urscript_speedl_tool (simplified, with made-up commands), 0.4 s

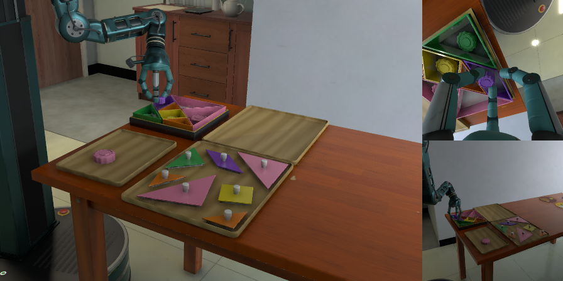R -166 461 1404, 0 100 -1, -10 1 99, 35, tips 0 -26 153, 21 12 152, -23 13 153. Base. Camera 530, 1 40 92, 100 -4 0

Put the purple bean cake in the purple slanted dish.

speedl(in_tool([-0.025, 0.039, -0.002, 0.00, 0.01, -0.13]), a=5)
rq_move(198)
set_thumb([0.000, 0.000, 0.000])
set_index([0.000, 0.000, 0.000])
set_middle([0.000, 0.000, 0.000])
set_base([0.000, 0.000, 0.000])
